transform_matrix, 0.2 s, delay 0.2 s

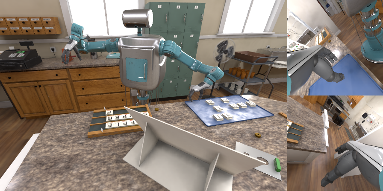R 421 -342 314, 0 0 -100, 100 0 0, 96, tips 15 -12 123, 21 106 124, 4 106 125. L 153 493 58, 2 -1 -100, -60 80 -2, 51, tips 15 -14 124, 21 -80 126, 4 -80 125. Base. Camera 1064 506 542, -80 -37 -48, -42 91 -1
right matrix: -0.001 1.000 0.003 0.421 1.000 0.001 0.001 -0.342 0.001 0.003 -1.000 0.314; gripper: 0.096; thumb: 0.015 -0.012 0.123; index: 0.021 0.106 0.124; middle: 0.004 0.106 0.125
left matrix: -0.799 -0.601 0.018 0.153 -0.601 0.799 -0.012 0.493 -0.007 -0.021 -1.000 0.058; gripper: 0.051; thumb: 0.015 -0.014 0.124; index: 0.021 -0.080 0.126; middle: 0.004 -0.080 0.125
base: 0.000 0.000 0.000

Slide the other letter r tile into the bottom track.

right matrix: -0.001 1.000 0.003 0.421 1.000 0.001 0.000 -0.342 0.000 0.003 -1.000 0.314
left matrix: -0.795 -0.607 0.008 0.086 -0.607 0.795 -0.015 0.580 0.003 -0.017 -1.000 0.054; gripper: 0.052; thumb: 0.015 -0.013 0.124; index: 0.021 -0.079 0.126
